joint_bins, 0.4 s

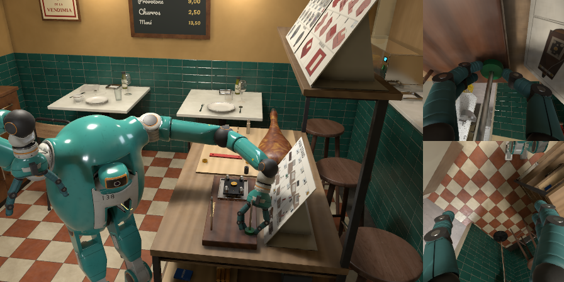R joints 15 130 23 113 137 -94 -53, 301 -321 1194, 0 0 -100, 0 100 0, 126, tips 0 -75 146, 12 74 147, -12 74 147. L joints 75 63 -59 65 -72 77 41, 588 294 931, 8 -42 -90, 90 41 -11, 34, tips 0 22 145, 12 -25 147, -12 -34 147. Torso joints 473. Base. Camera 1231 -523 1767, -66 62 -42, 68 73 1

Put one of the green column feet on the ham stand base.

128 128 128 128 128 128 128 255 128 128 128 128 128 128 128 128 128 128 128 128 128 128 128 128 78 128 135 129 128 118 130 128 126 128 128 128 128 128
